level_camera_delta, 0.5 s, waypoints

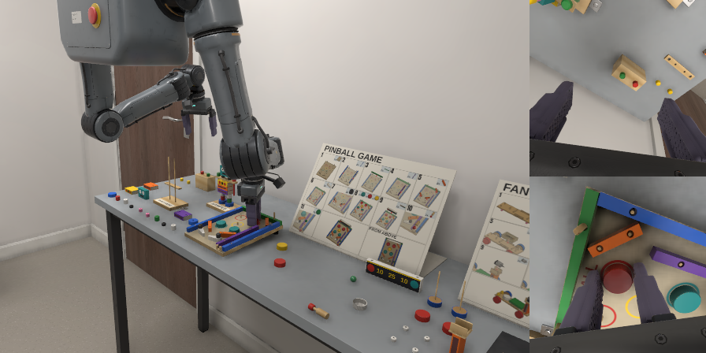R -17 494 1210, 5 100 5, -26 6 -96, 36. L -225 284 1528, 11 97 20, -94 3 33, 94. Base. Camera 536, 1 28 96, 100 -3 0

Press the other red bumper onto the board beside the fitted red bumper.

R511469462499500502506 L500500500
